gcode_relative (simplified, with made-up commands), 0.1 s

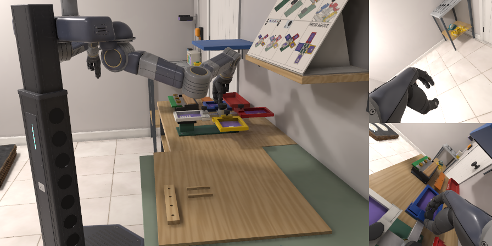R 548 -312 111, -1 0 -100, 60 80 -1, 18, tips 14 29 124, 24 62 126, 6 63 126, -9 40 59, -21 39 54. L 467 493 154, -1 0 -100, -58 -82 1, 34, tips 15 -22 124, 24 -71 125, 6 -71 125, -10 -41 66, -21 -39 60. Base. Camera -732 -1259 517, 71 64 -31, 67 -75 -2

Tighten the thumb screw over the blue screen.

T1 G91 G1 X-0.3 Y-0.1 Z-0.4 A0.1 B-0.1 C-9.4 S3.2
T1 M100 (little) -0.3 1.0 -0.8
T2 G91 G1 X0.0 Y0.0 Z0.0 A0.0 B0.0 C0.0 S34.2
